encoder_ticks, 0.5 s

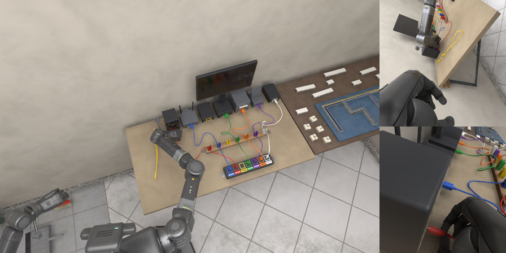R joints 69 38 -68 64 29 -94 130, 623 -423 14, 33 -6 -94, -18 -98 0, 0, tips 14 38 104, 19 55 108, 7 45 63, -10 43 56, -22 42 51. L joints 67 77 -45 121 106 -60 -54, 428 243 225, 49 -5 -87, -5 99 -9, 11, tips 15 -28 124, 15 -65 125, 6 -43 74, -10 -40 66, -21 -39 60. Torso joints 250. Base. Camera -108 -259 1461, 45 -17 -88, -40 -91 -4
2833,2475,1275,2778,2375,983,3532,0,14,38,104,19,55,108,7,45,63,-10,43,56,-22,42,51,2809,2920,1531,3429,3257,1370,1428,11,15,-28,124,15,-65,125,6,-43,74,-10,-40,66,-21,-39,60,250,0,0,2048

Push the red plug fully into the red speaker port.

2844,2456,1276,2741,2372,997,3518,0,20,53,96,23,37,96,7,45,63,-11,42,56,-22,42,51,2809,2918,1530,3427,3256,1369,1428,11,15,-27,124,15,-66,125,6,-43,74,-10,-40,65,-21,-39,60,250,0,0,2048
